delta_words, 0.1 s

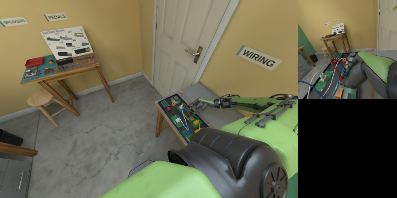R 310 595 372, -65 68 -35, -46 1 89, 12, tips 15 28 124, 15 66 125, 6 43 74, -10 40 66. Base. Head -29 52. Camera 655, 0 78 62, 100 0 0

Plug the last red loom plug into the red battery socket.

R right 3 up 4 away 1 tipaway 0 open 1t500499500i499500500m500500500r500500500 B500500500
